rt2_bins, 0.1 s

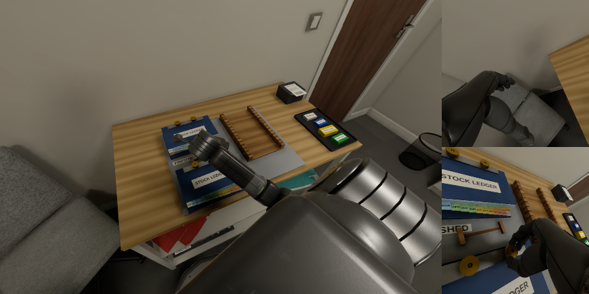R 407 -292 83, 0 0 -100, 54 -84 0, 19, tips 15 30 124, 23 65 125, 6 63 124, -10 43 56, -22 41 51. L 525 173 441, 0 0 -100, -100 0 0, 96, tips 15 12 123, 21 -106 124, 4 -106 125, -13 -107 122, -28 -104 102. Base. Head -38 50. Camera 53 -48 662, 50 -40 -77, -62 -79 0

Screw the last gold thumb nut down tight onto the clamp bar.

0 128 128 128 128 129 136 244 127 124 129 128 131 129 128 129 128 128 128 128 128 128 128 128 128 128 128 128 128 0 128 128 128 128 128 128 128 128 128 128 128 128 128 128 128 128 128 128 128 128
